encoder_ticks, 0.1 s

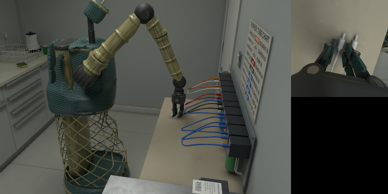R joints 140 -8 9 115 -1 -24 126, 654 -96 850, 1 0 -100, -92 38 -1, 28. Torso joints 587. Base. Camera 673 -1686 1688, -14 90 -41, 99 15 0
3640,1959,2155,3359,2036,1780,3477,28,587,0,0,2048

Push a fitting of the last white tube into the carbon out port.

3640,1959,2155,3359,2036,1779,3477,0,587,0,0,2048
